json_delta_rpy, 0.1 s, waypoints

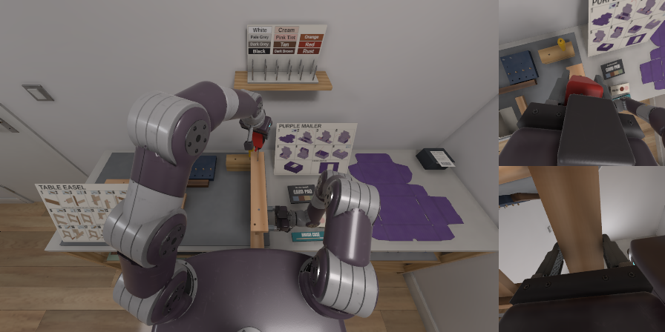R 324 -48 141, 3 100 -1, -100 3 0, 70. L 544 -55 424, 44 -21 -87, -43 -90 0, 46. Base. Head -1 53. Camera 15 -3 922, 60 -1 -80, -2 -100 0

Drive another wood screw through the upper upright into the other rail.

{"right": {"position": {"x": -0.2, "y": 0.0, "z": 0.0}, "rotation": {"roll": 0.4, "pitch": 0.3, "yaw": -0.2}, "grip": 0.63}, "left": {"position": {"x": -0.6, "y": 0.2, "z": -11.7}, "rotation": {"roll": -0.2, "pitch": 0.7, "yaw": -0.7}, "grip": 0.39}, "base": {"forward": -0.2, "left": -0.5, "turn_left": 0.0}, "head": {"pan": 0.5, "tilt": -0.1}}
